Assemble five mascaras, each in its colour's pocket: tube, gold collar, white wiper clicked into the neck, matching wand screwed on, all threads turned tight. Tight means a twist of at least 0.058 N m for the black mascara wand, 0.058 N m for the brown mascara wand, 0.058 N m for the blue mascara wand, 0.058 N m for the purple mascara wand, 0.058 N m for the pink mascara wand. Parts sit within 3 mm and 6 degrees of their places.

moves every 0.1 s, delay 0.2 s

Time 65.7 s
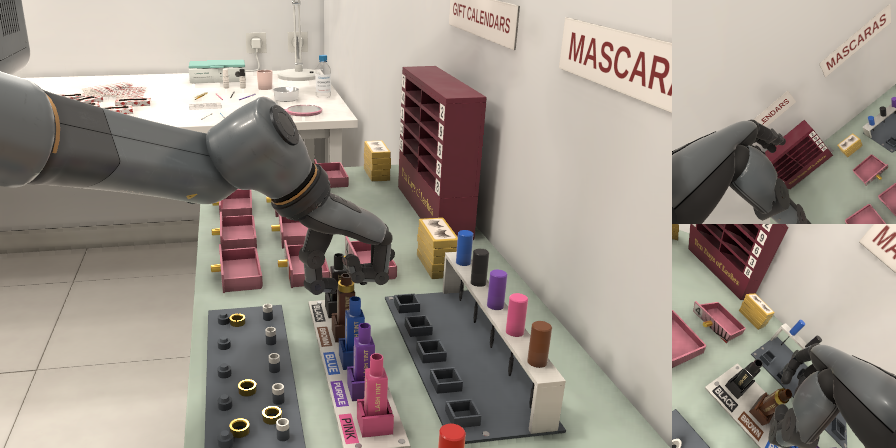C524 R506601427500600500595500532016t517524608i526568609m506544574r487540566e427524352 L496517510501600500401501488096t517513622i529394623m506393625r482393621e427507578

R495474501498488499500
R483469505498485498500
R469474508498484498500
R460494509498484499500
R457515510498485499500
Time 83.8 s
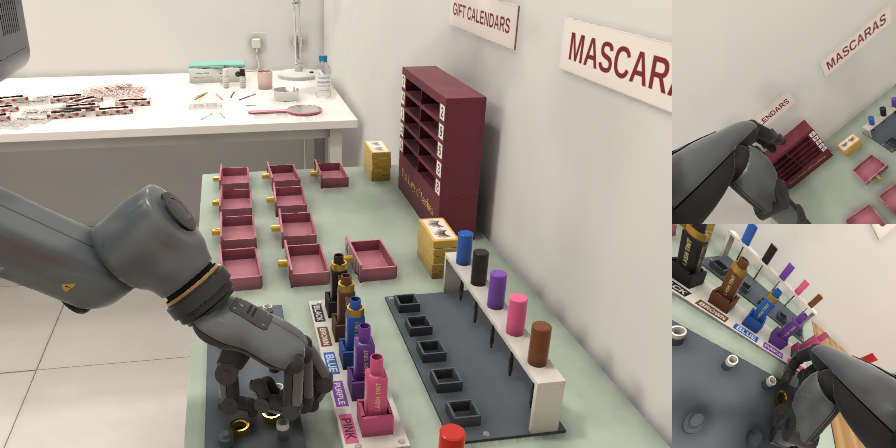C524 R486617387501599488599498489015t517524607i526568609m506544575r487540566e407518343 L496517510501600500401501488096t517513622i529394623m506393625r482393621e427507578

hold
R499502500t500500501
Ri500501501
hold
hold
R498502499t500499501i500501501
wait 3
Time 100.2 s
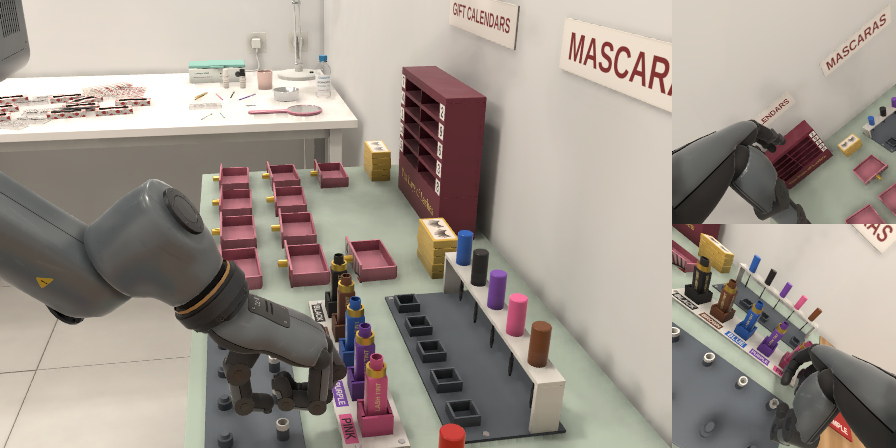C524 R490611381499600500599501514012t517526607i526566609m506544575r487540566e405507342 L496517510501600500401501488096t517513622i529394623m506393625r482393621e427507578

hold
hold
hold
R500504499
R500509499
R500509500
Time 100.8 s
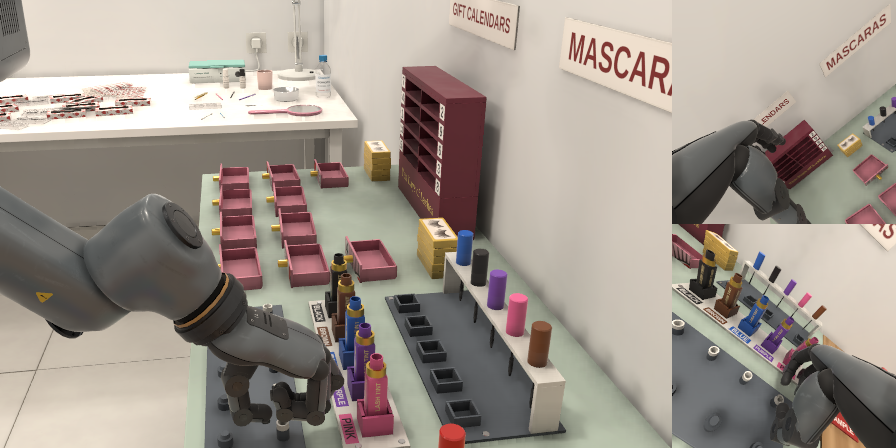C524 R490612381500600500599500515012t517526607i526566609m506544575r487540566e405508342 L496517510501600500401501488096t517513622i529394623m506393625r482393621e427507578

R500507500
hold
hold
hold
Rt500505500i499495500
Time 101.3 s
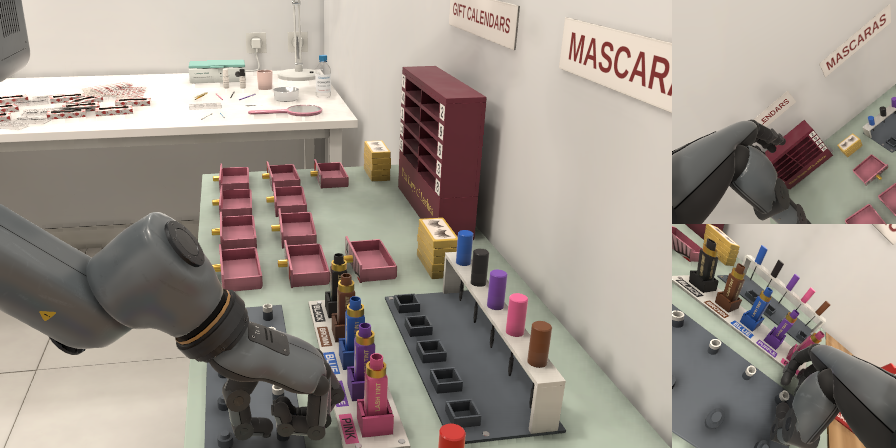C524 R490616381500600500599501515012t517526607i526566609m506544575r487540566e405511342 L496517510501600500401501488096t517513622i529394623m506393625r482393621e427507578

hold
Ri499495500
Ri499495500
Ri499495500
Rt500501500i499495499
Rt500503500i499494499
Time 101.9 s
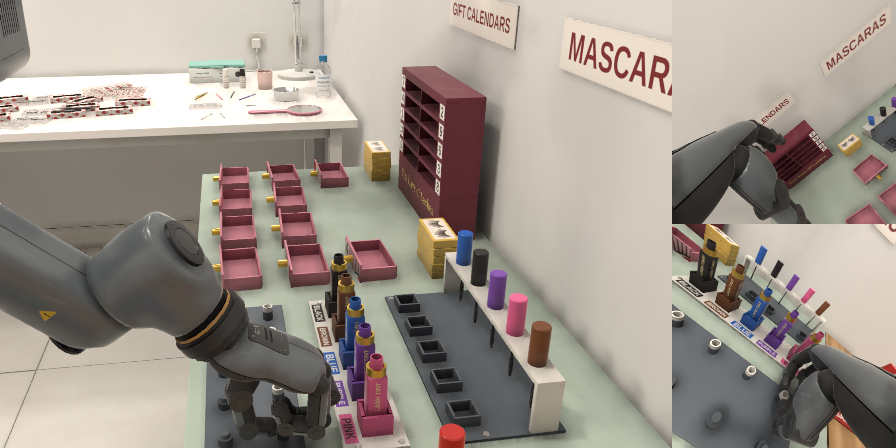C524 R490616381499600500599501515004t517531607i525559609m506544575r487540566e405511342 L496517510501600500401501488096t517513622i529394623m506393625r482393621e427507578

Rt500504500
Rt501501499i500499499m500500499
Rm500500497r500500498
R499499500r500500497
R500497500t501503499i500497499m500500497
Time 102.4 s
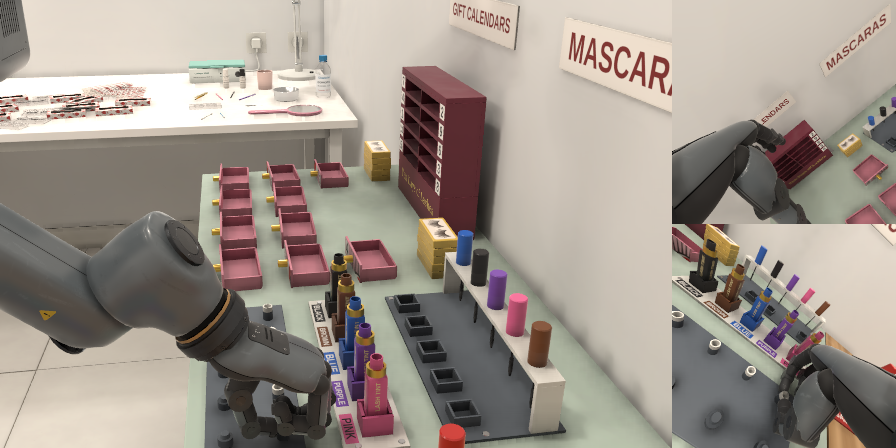C524 R490615381500600500599501515001t517532608i525556609m506544574r487540566e405511342 L496517510501600500401501488096t517513622i529394623m506393625r482393621e427507578

R500494500t500503499m500500497r500500497
R500491500r500501498
R503485501
R508476502
R515467503
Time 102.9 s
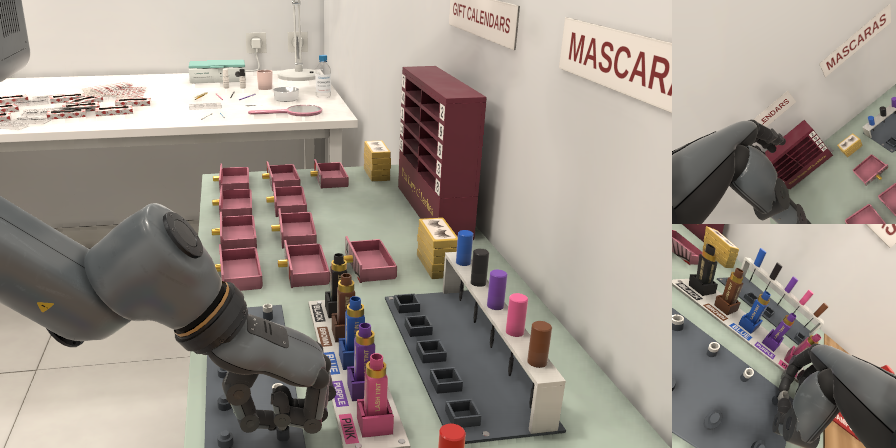C524 R490612381499600500599501515001t517532607i525555609m506544570r487541562e405507342 L496517510501600500401501488096t517513622i529394623m506393625r482393621e427507578

R522460504
R530463506
R536474507
R535489507e521511505
R528503505e520515505
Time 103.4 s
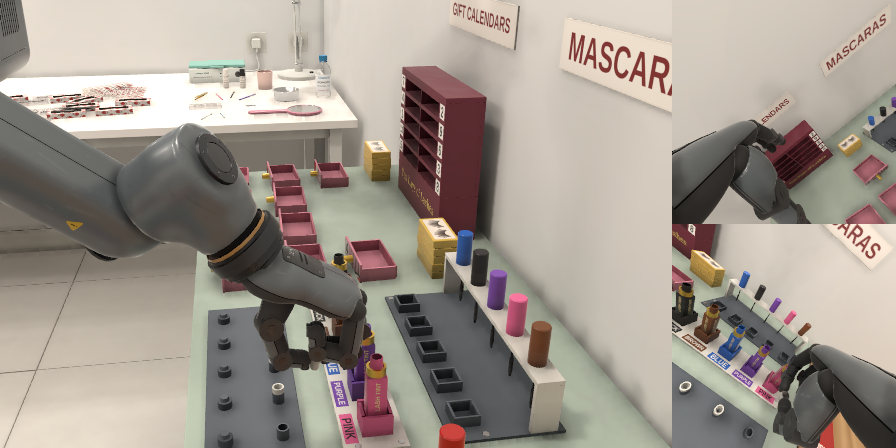C524 R502595383499600500599501515001t517532607i525555609m506544569r487541562e410500343 L496517510501600500401501488096t517513622i529394623m506393625r482393621e427507578

R518507504e514514504
R507505501e505508501
hold
R499500500
hold
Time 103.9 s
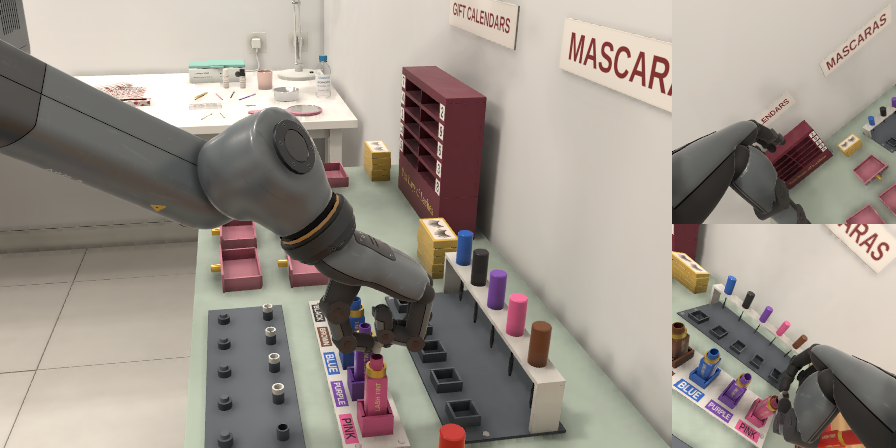C524 R512595385499600500599501515001t517532607i525555609m506544569r487541562e416505345 L496517510501600500401501488096t517513622i529394623m506393625r482393621e426507579

hold
R500501501
R500502501
R500504500
R500505500
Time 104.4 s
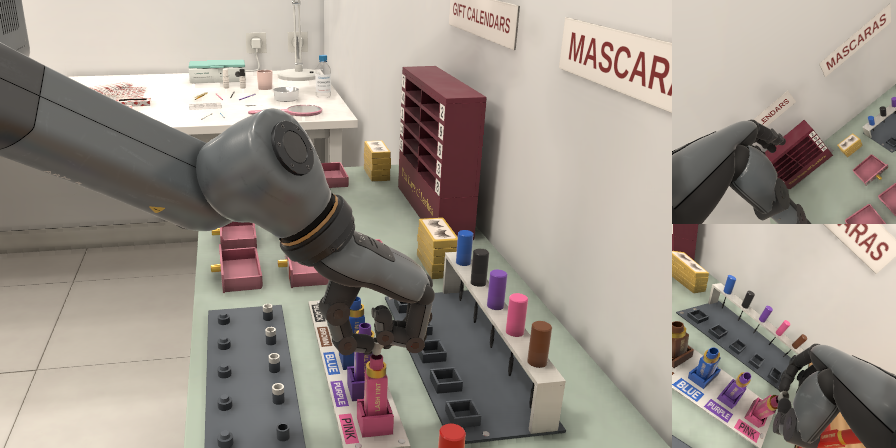C524 R512596385499600500599501515001t517532607i525555609m506544569r487541562e416506345 L496517510501600500401501488096t517513622i529394623m506393625r482393621e426507579

R499505500
hold
R500501500
hold
hold
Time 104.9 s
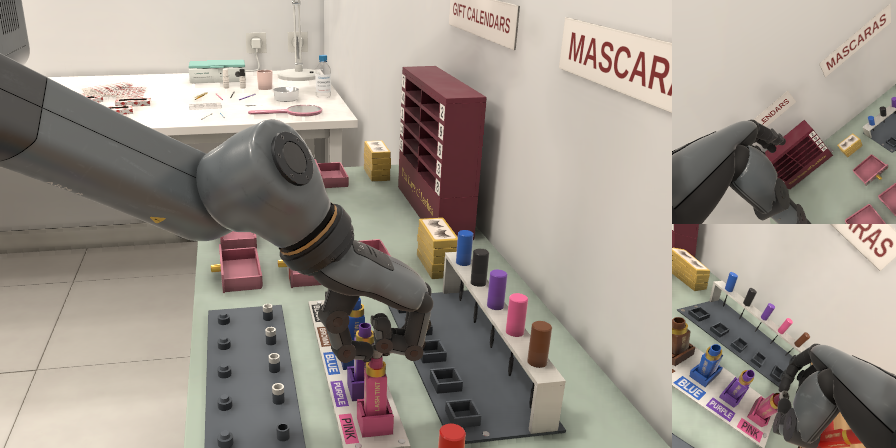C524 R512598385499600500599501515001t517532607i525555609m506544569r487541562e416507345 L496517510501600500401501488096t517513622i529394623m506393625r482393621e426507579

hold
Rt500501500i500498499
Rt500499500i500499500
R500499499i500501500
Rt500498500i500502500
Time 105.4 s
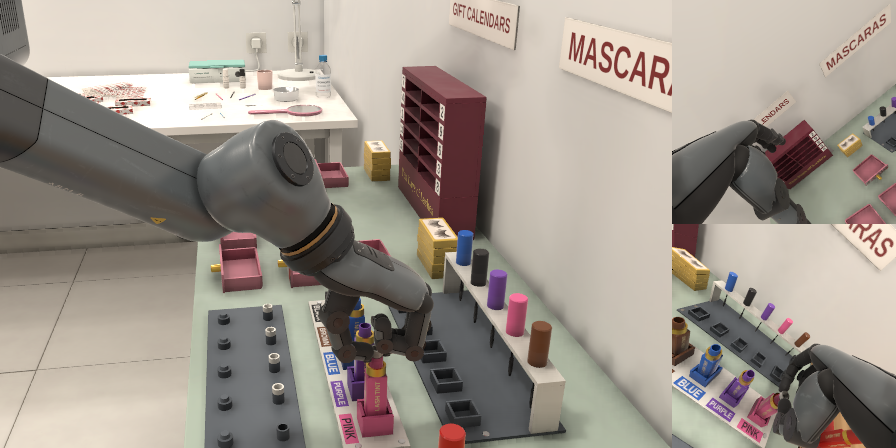C524 R512598385499600500599501515001t517532607i525555609m506544569r487541562e416507345 L496517510501600500401501488096t517513622i529394623m506393625r482393621e426507579

Rt500498500i500503500
Rt500497500i500503500
Rt500492500i501510500m500500502r500499502
Rt501495501i501510500m500500504r500499503
Rt501498500m500500504r500499504
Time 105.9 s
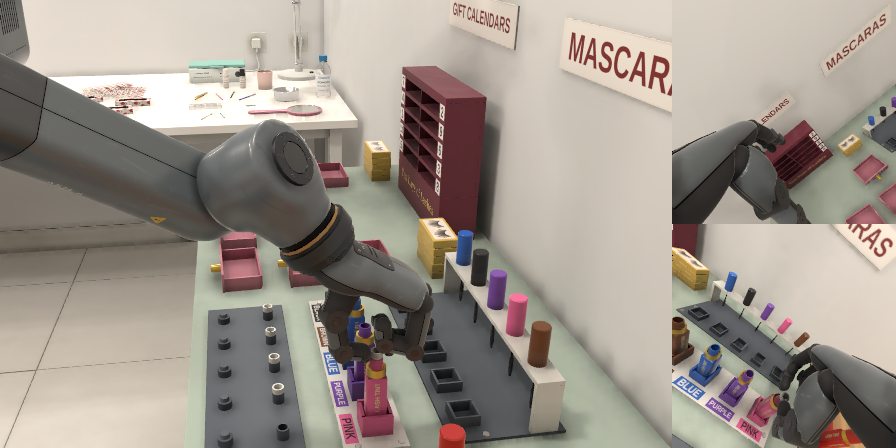C524 R512597385499600500599501515009t516527607i525561609m506544570r487541562e416507345 L496517510501600500401501488096t517513622i529394623m506393625r482393621e426507579

Rm500500503
Rm500500502r500500502
hold
R497500501500500499500
R492502504500500496500
R488503506501500495500
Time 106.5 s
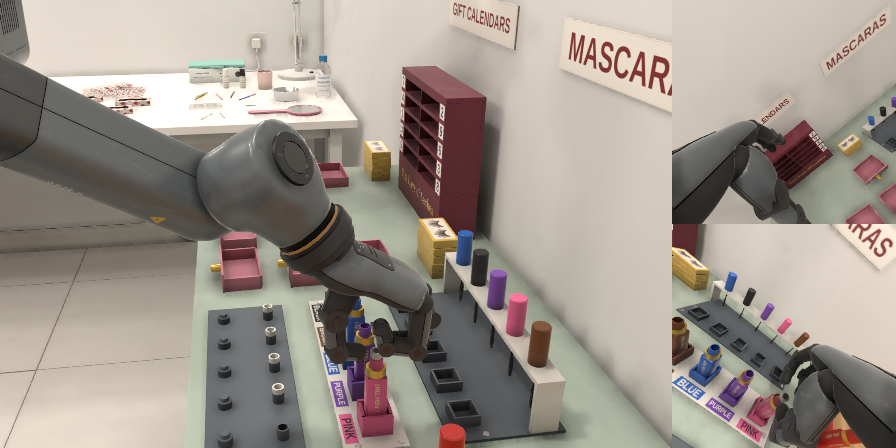C524 R512597385499600500599501515014t517525607i526568609m506544575r487540566e416507345 L496517510501600500401501488096t517513622i529394623m506393625r482393621e426507579

R486503506501500495500
R489502505501500496500
R495504503
R499506501
R500507500
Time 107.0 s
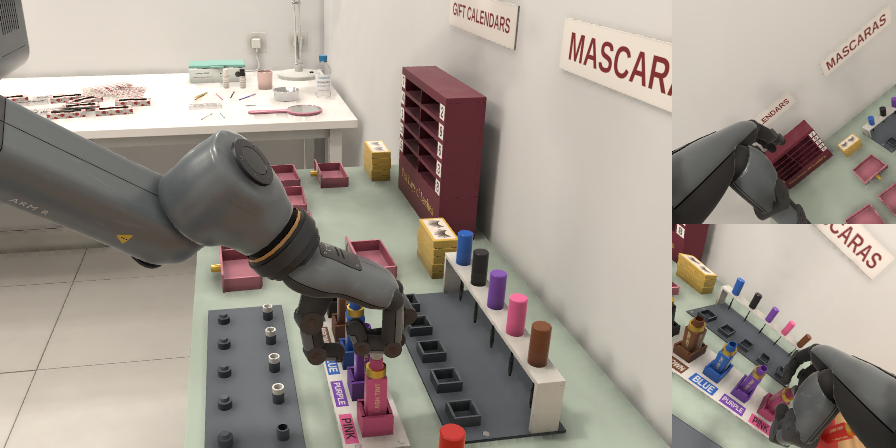C524 R507599387507600501599493515014t517525607i526568609m506544575r487540566e411508343 L496517510501600500401501488096t517513622i529394623m506393625r482393621e426507579

R499508500500500501500
R497511499500500502500
R497515498500500503500
R497518498500500504500m500500502
R496520497m500500503
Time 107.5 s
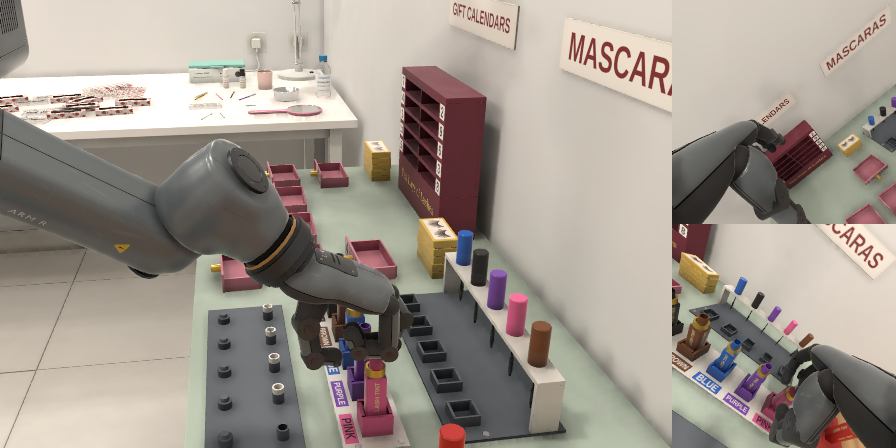C524 R507600388508600500599492515014t517525607i526568609m506544573r487540566e411510343 L495517510501600500401501488096t517513622i529394623m506393625r482393621e426507579

R495522497
R495523497501501505500m500501504
hold
Rm500500505
Rm500500506
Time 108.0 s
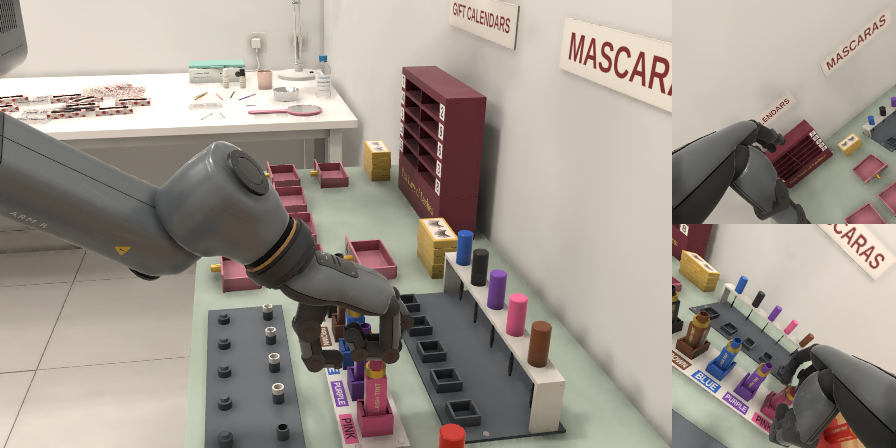C524 R507601388508600500599493515015t517525607i526568609m506544572r487540566e412511344 L495517511501600500401501488096t517513622i529394623m506393625r482393621e426507579

hold
R495521498t500501500i500498499m500500504
R496517499501500504500t500502500i500497499m500500501r500500498
R497512499501500503500m500500499r500500497
R499505499501501502500t500502500m500500498r500500497
R499499499501501501500t500500501i500501500m500499504r500500502
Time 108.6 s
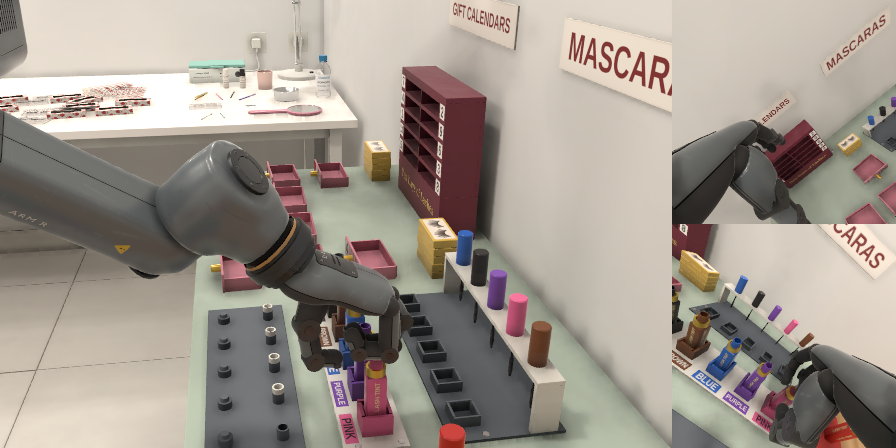C524 R507601388508600500598492516013t517526607i526566608m506545572r487540565e411510343 L495517510501600500401501488096t517513622i529394623m506393625r482393621e426507579

R499493500501500500500t500499500
R494489502501500501500t500499500i500501501m500499505
R484490506500500502500m500500501
R473498510499500503500
R465508513500500503500
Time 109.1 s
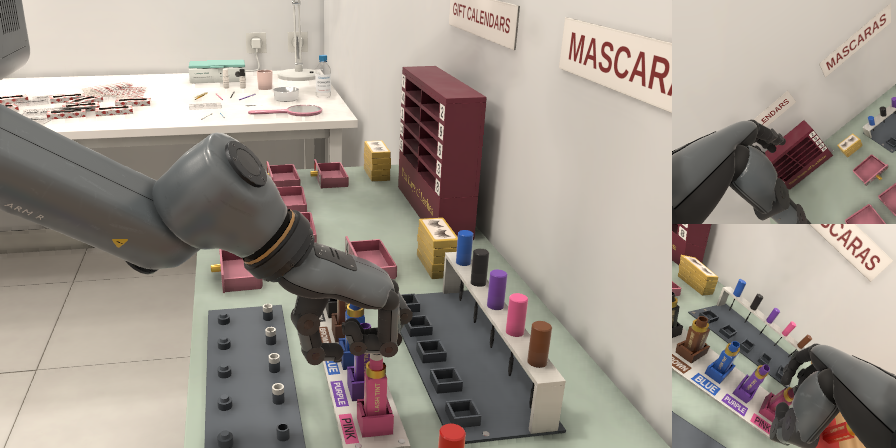C524 R505597388507600501599493515012t517526608i526567609m506543576r487540567e409506343 L496517510501600500401501488096t517513622i529394623m506393625r482393621e427507579

R466518513500500503500m500500499
R473527509
R482530507500500503500e502517500
R491527504500500503500
R498517502500500502500
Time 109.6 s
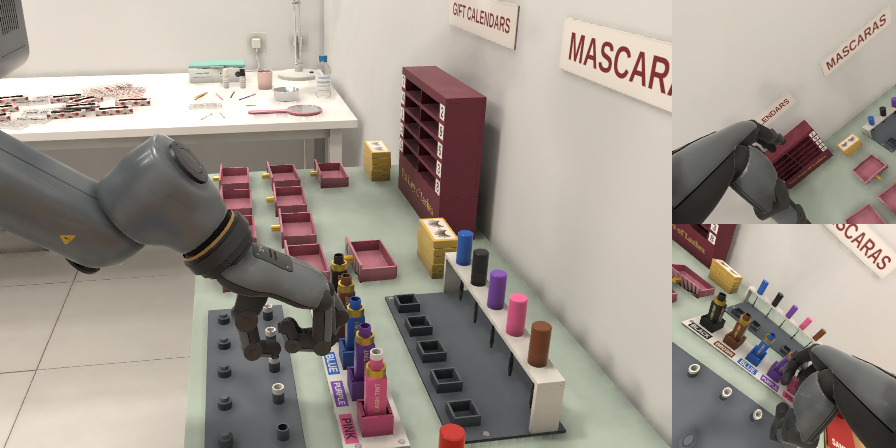C524 R489606394503600500599497514012t517526608i526567609m506544575r487540567e406509342 L496517510501600500401501488096t517513622i529394623m506393625r482393621e427507579

R499508500
hold
hold
hold
R500504499
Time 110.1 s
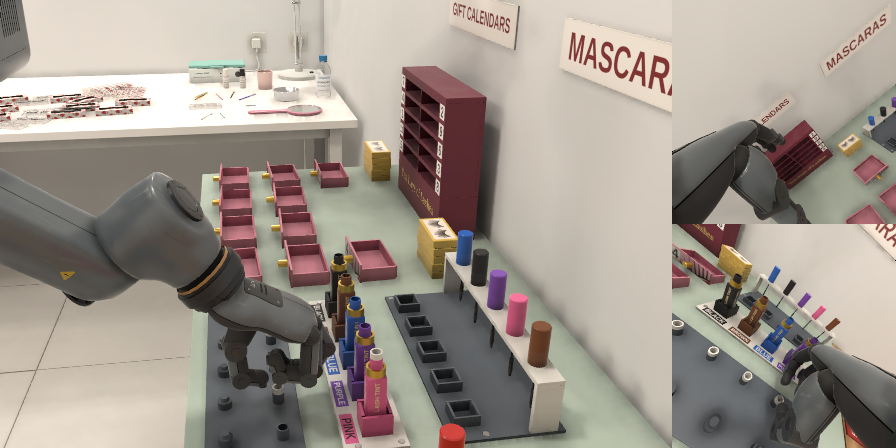C524 R488612395500600500599500515012t517526608i526567609m506544575r487540567e407512342 L496517510501600500401501488096t517513622i529394623m506393625r482393621e427507578

R500509499
R500509500
R500507500
R500504500
hold
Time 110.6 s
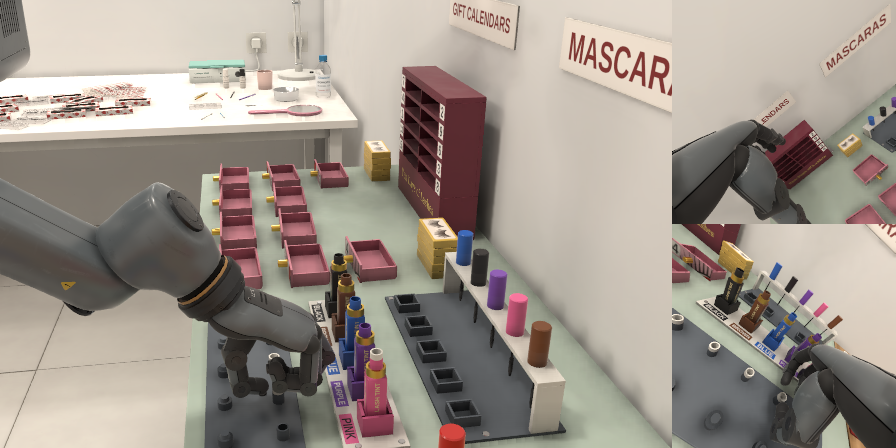C524 R488615395500600500599500515012t517526608i526567609m506544575r487540567e407515342 L496517510501600500401501488096t517513622i529394623m506393625r482393621e427507578

hold
Rt500503500i500497500
Rt500505500i500495500
Ri500495500
Ri500495500
Ri500495500
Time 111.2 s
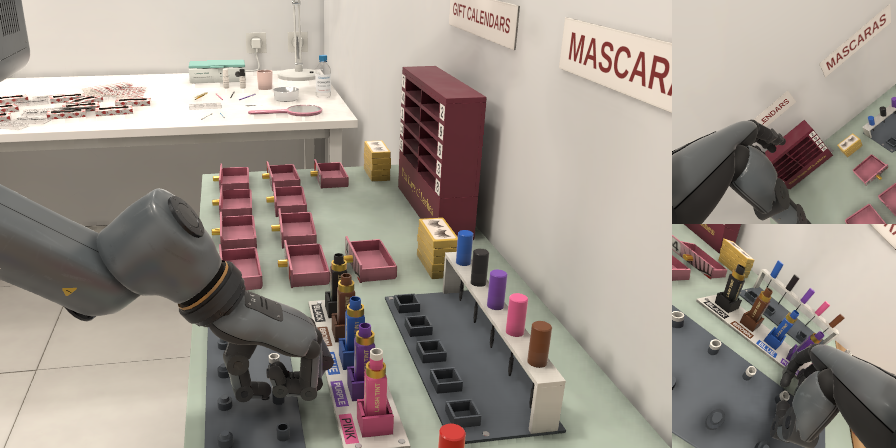C524 R488615395500600500599500515006t517530608i525562609m506544575r487540567e407515343 L496517510501600500401501488096t517513622i529394623m506393625r482393621e427507578

Rt500501500i500494500
Rt500502500i500494500
Rt500503500i500494500
Rt500500499i500499499
Rt500502499i500498498m500500498r500500498
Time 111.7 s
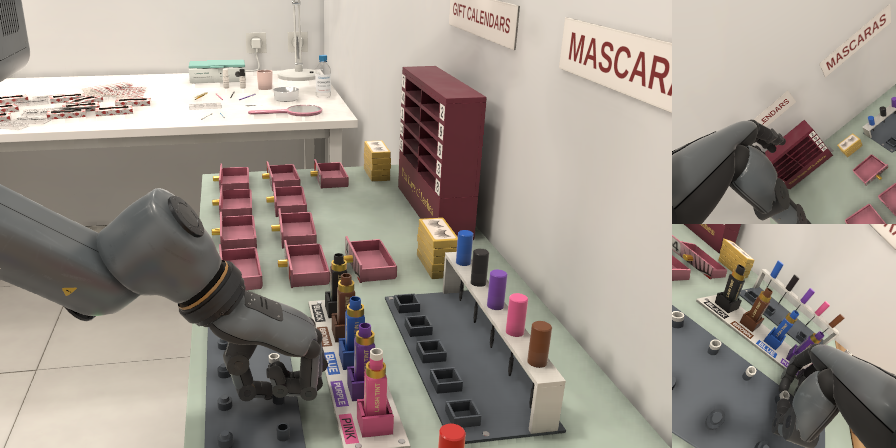C524 R488615395500600500599500515001t517532608i525555610m506544575r487540567e407515343 L496517510501600500401501488096t517513622i529394623m506393625r482393621e427507578

Rm500500497r500500497
R500498500t501504499i500496498m500500497
R500495500m500500497r500500497
R500492500
R500489500
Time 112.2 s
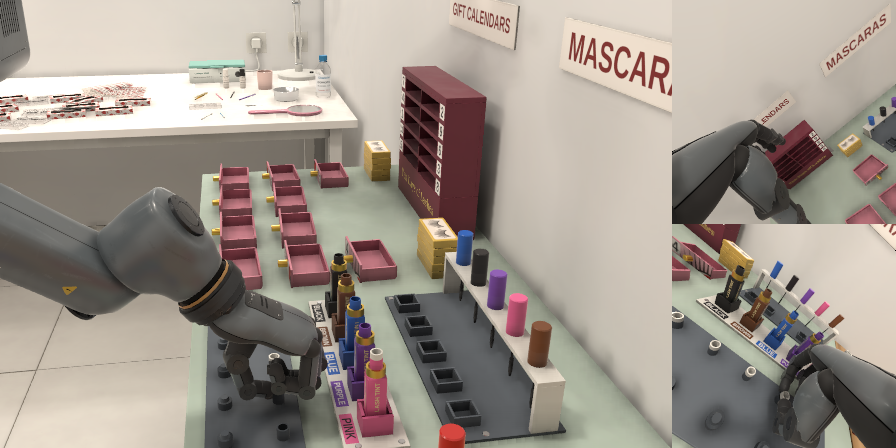C524 R488615395500600500599500515001t517532608i525555609m506544571r487540563e407514342 L496517510501600500401501488096t517513622i529394623m506393625r482393621e427507578

R505481501
R511472502
R519463504i500497499m500500499r500501499
R526460505
R533468506
